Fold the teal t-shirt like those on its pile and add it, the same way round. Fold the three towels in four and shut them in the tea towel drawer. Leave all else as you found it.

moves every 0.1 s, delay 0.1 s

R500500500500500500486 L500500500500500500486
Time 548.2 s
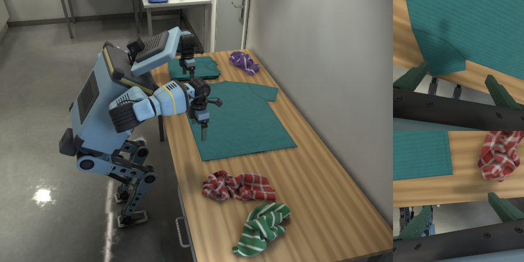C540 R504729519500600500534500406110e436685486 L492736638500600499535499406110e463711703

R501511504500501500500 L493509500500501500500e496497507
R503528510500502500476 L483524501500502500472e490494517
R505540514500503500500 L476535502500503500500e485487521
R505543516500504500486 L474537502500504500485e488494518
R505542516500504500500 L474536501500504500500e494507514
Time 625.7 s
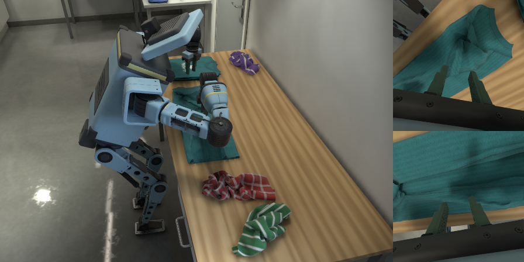C540 R512752579493600507519508402041e526713500 L495731649493600498564506577041e477703719

R499498503496502496500e505489512
R499500502497501497500
R499499502499500498500
R499500500499500499500
R500500500
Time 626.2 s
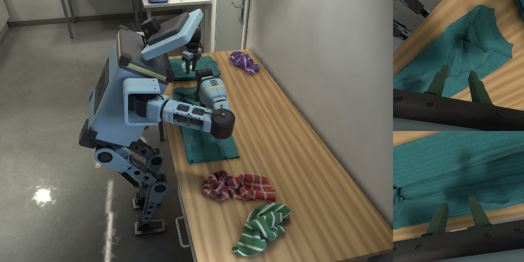C540 R511751580499600500517500401041e528709506 L495732649493600498564506577041e477703719

hold
hold
L511503499500508499500e503494497
L521505497500516499500e505489497
L526506496500519499500e506484496
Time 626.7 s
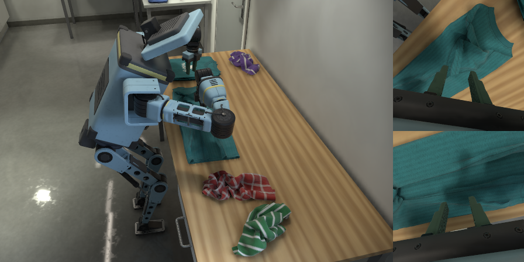C540 R511751580500600500517500401041e528709507 L495732649493600498565506576041e477703719

L526506497499519499500e505482495
L526506497499519498500e504482496
L526506497499519498500e507489493
L526506496500519498500e510497491
L526506496500519498500e512503489
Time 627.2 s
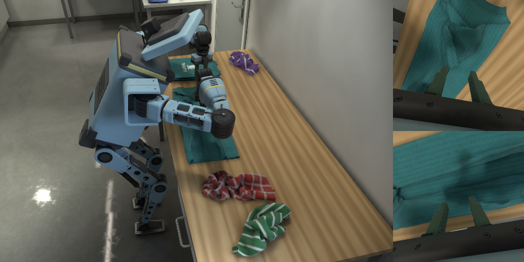C540 R511751580500600500517500401041e528709507 L510736647495600500589504546041e481695716

L525507497500519498500
L525506497499519499500
L525505496499519499500
L525506495500519498500
L524507493500519498500
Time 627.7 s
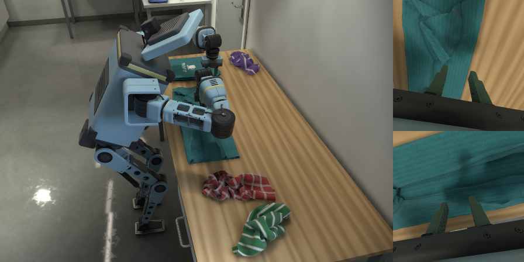C540 R511751580500600500517500401041e528709507 L523738645497600500599503515041e487697710

L523506491500519498500
L521506487500519499500
L518505482500518499500
L516505477500518499500
L514505474500519500500
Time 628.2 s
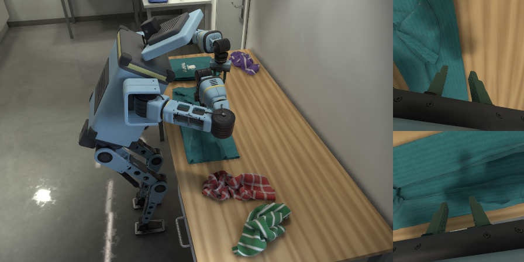C540 R511751580500600500517500401041e528709507 L536742638500600500597500477041e493699701

L513506473500519500500
L513505472500519500500
L513505472499519500500
L513505472499519500503
L513505472500519499500
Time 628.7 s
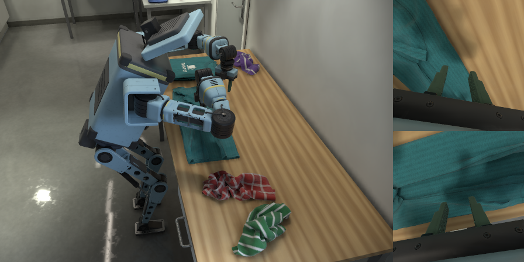C540 R511751580500600500517500401041e528709507 L542745623500600500583500444041e501700687

L513505472500519499500
L514505472500519500500
L513505473500519500500
L513505472500519500500
L513505472500518499500
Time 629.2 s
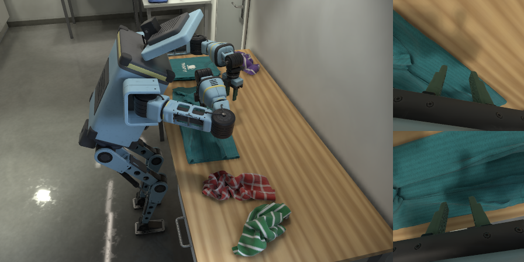C540 R511751580500600500517500401041e528709507 L549748608500600500558500418044e506700671

L513505472500518499500
L513505472500519500503
L513505472500519500500
L513505474500518499500
L508503484500511499500
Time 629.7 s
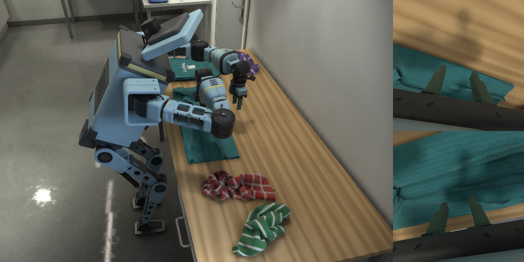C540 R511751580500600500517500401041e529709507 L555751592499600500526500404047e507700652

hold
hold
hold
hold
hold
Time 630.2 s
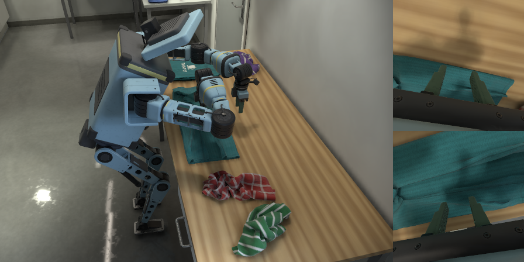C540 R511751580500600500517500401041e528709507 L557751588500600500517500401047e507700647

B499499500
B497495500
B495489500
B492483501
B490477501
B487473501
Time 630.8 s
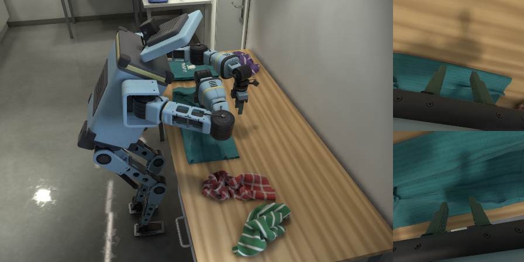C540 R510751576500600500517500402041e527709502 L556751584500600500517500401047e506700642

B486469500
B484467501
B484465501
B483464501
B484464501
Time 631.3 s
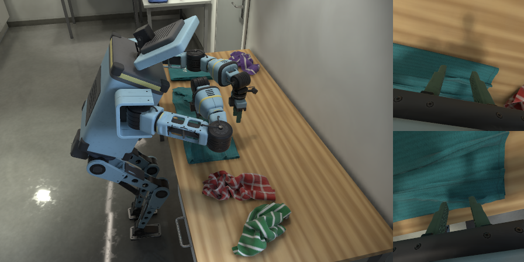C540 R506751558500600500518500402041e523709485 L552751566500600500517500402047e501700624

B484466501
B485468501
B486471500
B489475500
B491480501
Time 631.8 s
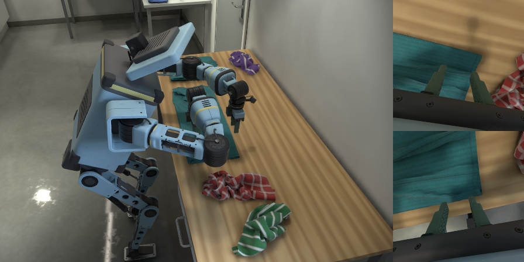C540 R501751539500600500518500402041e519709465 L547751547500600500518500402047e497700605

B493485501
B496491500
hold
hold
R501502501 L501503501
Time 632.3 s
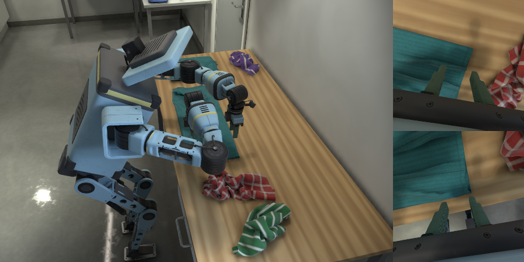C540 R499751531500600500518500402041e518709458 L546751539500600501518500402047e495700598

R500514501 L500514500
R499526500500500500503 L500526498
R499532500 L501533498500501500500
R500533501 L502533499
R500533502 L502533499
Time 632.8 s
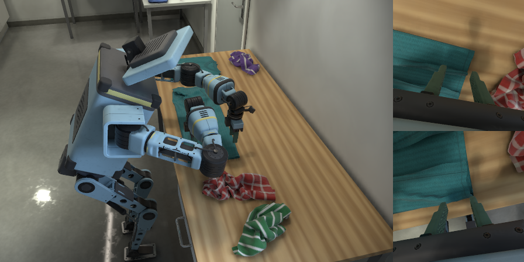C540 R499761532500600500518500402044e517714458 L546761540500600500517500401047e495705598

R500532501 L501533499
R500532501 L501533499
R500530501500500500503 L501530499499501500500
R499519501e498507500 L501519499
L500506500500500500500
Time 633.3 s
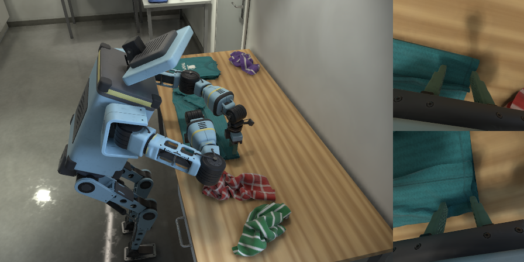C540 R499778533500600499518500402047e514724458 L546778539500600500516500401047e494714595

R500499500501500499497 L500500500
R500500500
R500500500500500500500
R500500500
hold
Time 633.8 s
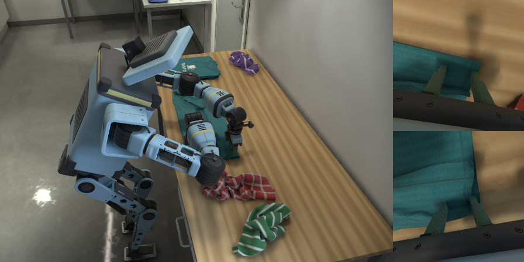C540 R499780533500600500518500402044e514724457 L546780539500600500516500401047e493715594

hold
R500501500500500500503 L500501500
R500502500 L500502500
R500504500 L500504500
R500504500500500500497 L500504500
R500504500 L500504500
R500503500 L500504500500500500497
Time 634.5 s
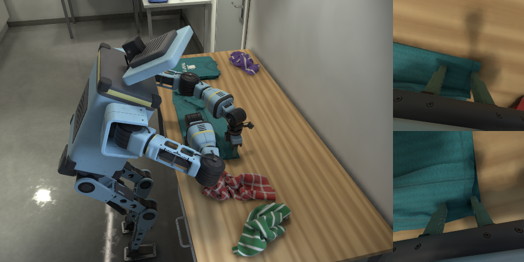C540 R499781533500600500518500402045e514725457 L546781539500600500516500401047e493716594

R500503500 L500505500500500500509
L500505500
L500504500
R500504500500500500503
R500504500500500500496 L500504501500500501493
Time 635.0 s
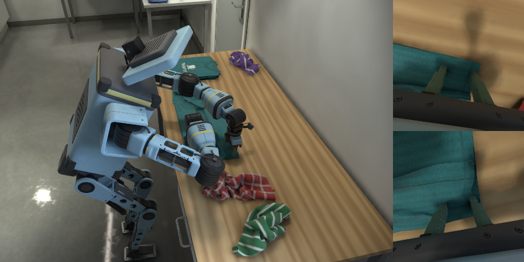C540 R499781533500600500518500402044e514725457 L546782539500600500516499401046e493716594

R500503501 L500504502
R500503502500500500493 L500504503501500500493
R500504502 L500504504
R500504502500500500496 L499504504500500500495
R499503503 L499504504
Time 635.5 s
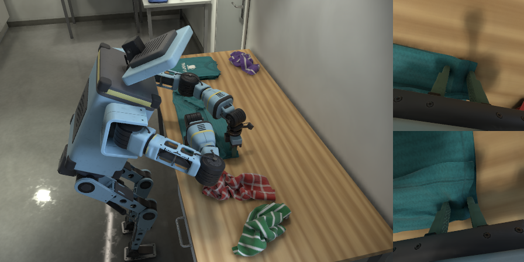C540 R499781534500600500518499402034e514725458 L546782539500600500516499401034e493716594

R499503503500500501493 L500504504501500501495
R500504503 L500504504
R500504502500500500495 L499504504501500501494
R500503502 L499504505
R500503502500500500494 L500504504500500500495
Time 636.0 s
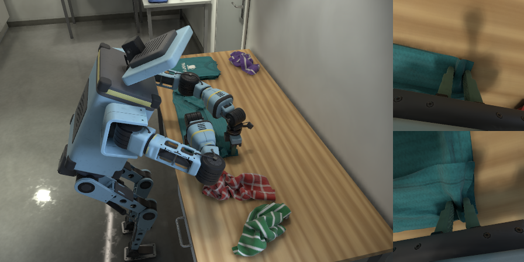C540 R499781535500600500518500402020e515726460 L546782540500600500516500401019e493717596

R499504503 L500504504
R499504503500500500494 L499504505501500500494
R500503503
R500503503500501500496 L500505504501499501496
R500504503 L500504504
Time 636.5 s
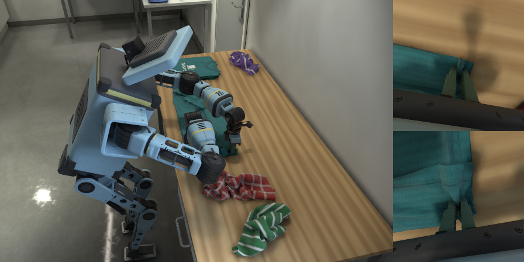C540 R499781536500600499518499402011e515726461 L546782542501600499515499401010e493717598

R499504503501500500500 L499504505500500501500
R499503503 L499504505
R499503503
R500504502 L500505503
hold
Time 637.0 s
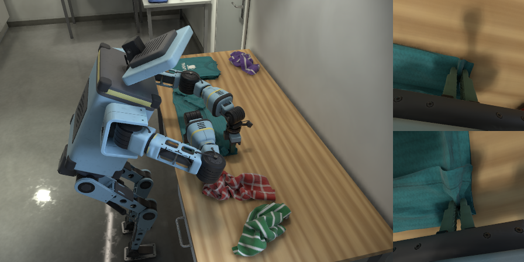C540 R499781537500600500518500402009e515726462 L546782543500600499516499401008e494717599

L500504503
hold
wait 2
R499491505 L499492506
R499479508 L498480510
R498472510500500500500 L498471511
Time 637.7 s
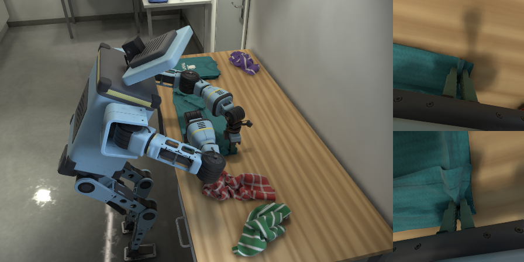C540 R498780538500600500518500402009e516726463 L546781544500600499516499401008e494716601

R498471509 L497470511
R498471511 L497471511
R498473512 L497472512
R497474513 L497473514
R497474513e505483517 L496474516
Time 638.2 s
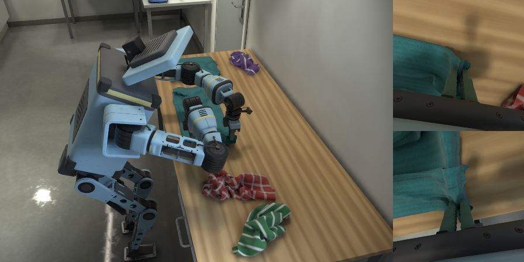C540 R498765544500600500518500402009e519719470 L545766550500600500516500401008e495708610

R497474514e504483519 L496474517
R497474515e504476518 L496474517
R496475516e504470517 L496474517
R497476516e502474517 L496475516
R497476515e500482518 L496475516
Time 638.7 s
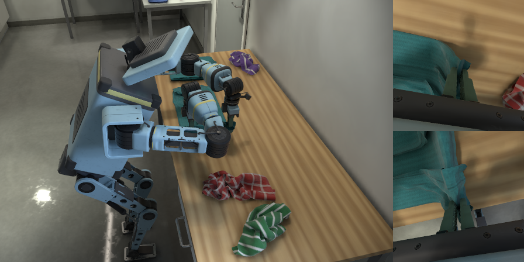C540 R496752551500600500518500402009e522707480 L543753558500600499516499401008e494701619

R497477514e500485515 L496476516
R498486509 L497486510
R499495503 L499495503
hold
hold
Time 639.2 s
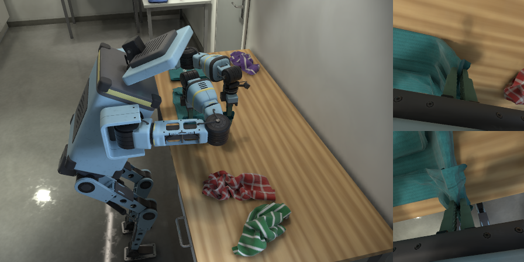C540 R495741557500600499518499402009e522700486 L542742565500600499516499401008e493696625

hold
hold
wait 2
B500501500
B500504500
B500509500
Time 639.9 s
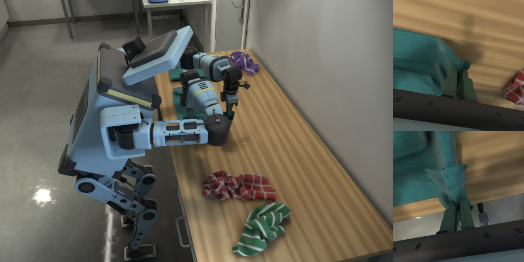C540 R495741557500600500518500402009e522700486 L542742565500600500516500401008e493696625

B500514500
B501519500
B501522500
B501525500
B501528500
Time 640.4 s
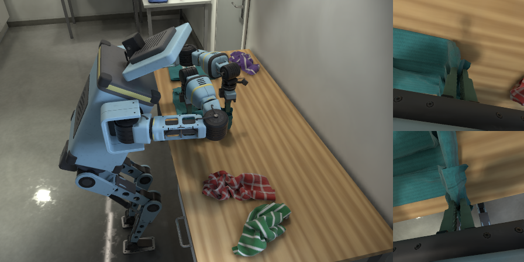C540 R493742566500600500518500402009e520701494 L540742574500600500516500401008e492696633

B502531500
B502534501
B502536501
B501537500
B501537500
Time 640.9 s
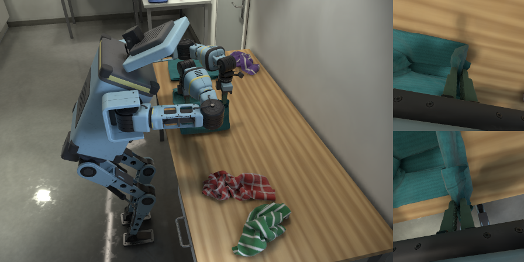C540 R491742584500600500518500402009e518701511 L537742592500600500516500401008e489696650

B502538500
B502538500
B502538500
B501537501
B501535501
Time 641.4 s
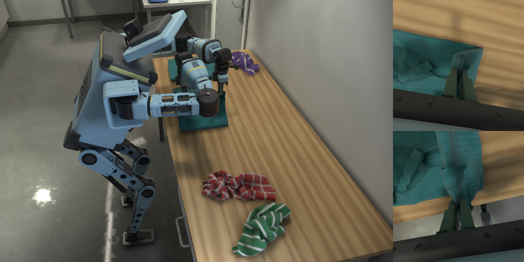C540 R487742604500600500518500402009e514701532 L534743613500600500516500401008e485696670

B501533500
B502530500
B502527500
B501524500
B501521500
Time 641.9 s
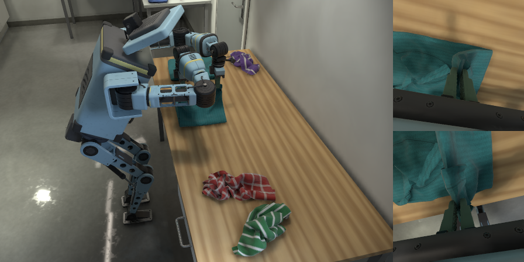C540 R484742621500600500518500402009e511700549 L531743629500600500516500401008e482696687

B501518500
B500513500
B500509500
hold
hold
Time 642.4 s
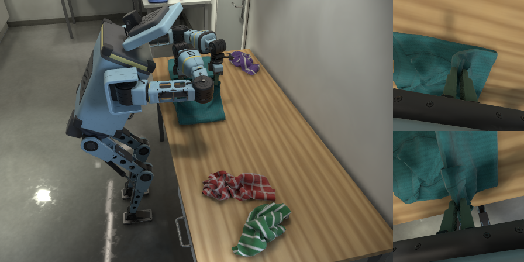C540 R483741628500600500518500402009e510701557 L529742637500600500516500401008e481696696

hold
hold
hold
hold
hold
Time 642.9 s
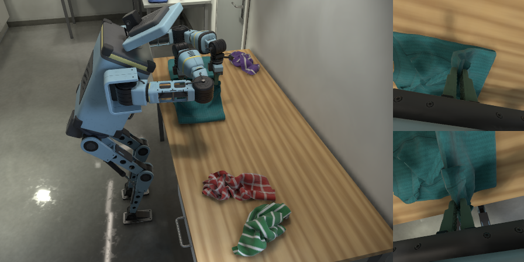C540 R483741628500600500518500402009e510701557 L529742636500600500516500401008e481696696

hold
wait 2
R498504509 L498504509
R496509518 L496509519
R495512522 L495511524
R495511522 L495510523
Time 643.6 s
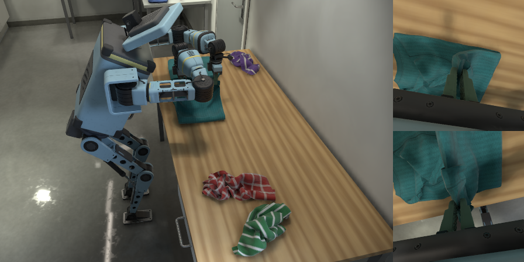C540 R482744633500600499518499402009e509701561 L529745642500600500516500401008e480697700

R495510521 L495510522
R495511520 L495510522
R496511521 L495511522
R496511521 L496512522
R495512520 L496512522
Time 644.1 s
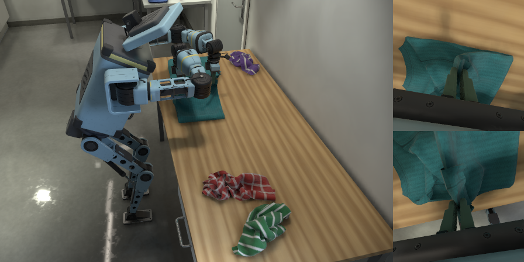C540 R480750644500600499518499402009e508704572 L526751654500600500516500401008e476701711

R495514520 L496512521
R496514519 L495514520
R496515518 L496516519
R496516518 L496516519
R496516519 L496516518
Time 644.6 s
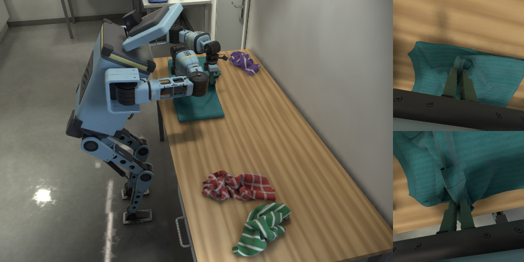C540 R478758655500600499518499402009e504708582 L524758665500600500516500401008e471705720

R496516518 L496516518
R496516518e492504515 L496516518
R496517518 L496517519
R496517518 L496517519
R496517517 L496516518
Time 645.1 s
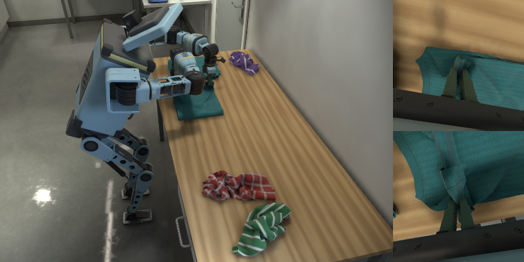C540 R476767665500600499518499402009e500712591 L523767675500600500516500401008e466709726

R497515516 L497515517
R498509510 L498510511
R499503504
hold
hold
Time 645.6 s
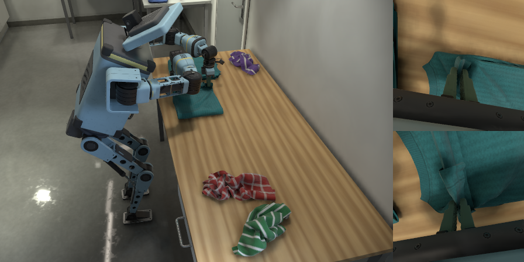C540 R475772670500600500518500402009e496715597 L522772681500600500516500401008e462712730

hold
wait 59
R499503505502500500527 L499503505502500501528
R498505510505500501500 L498505510505500501500
R497504515509500502500 L497504515508500502500
R496501517511500503500 L496501517511500503500
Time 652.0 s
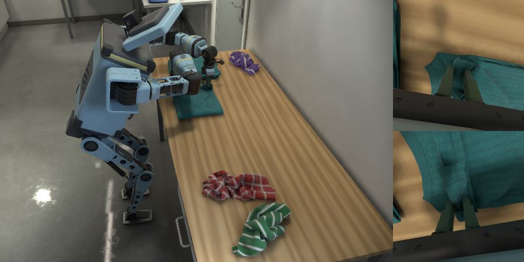C540 R475773672500600503518503402026e496716597 L521773682499600503516503401028e462712730

R496499518512500503500 L496499517512500503500
R496497518512500503503 L497497517512500503503
R497494515510500503500 L497493515510500502500
R498490511507500502503 L497490512507500502500
R498487505e502493499 L498487506504500501500
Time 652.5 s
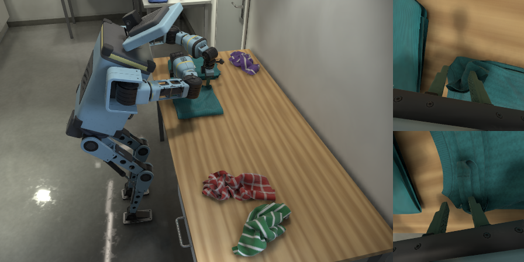C540 R473772682495597523518524404039e496720595 L520772691495597523515524404039e464709729

R499487500 L499487501501500500504
R500487495498500499500 L500487495497500499500
R502488491495500499504 L501487492495500499500
R502488490494500499500 L501487491494500499500
R502487490494500498500 L500487490494500499505
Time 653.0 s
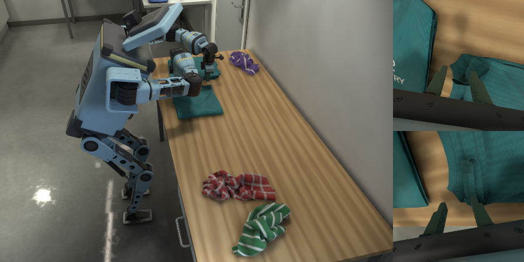C540 R473765681495597523518523404046e497716595 L519765691495597523515523404043e464706730

R501487490494500498500 L501487490494500498500
R502487490494500498505 L501487491494500498500
R502488489494500499500 L501487491494500499500
R502488490494500499500 L501488492494500499500
R501493494 L501492495
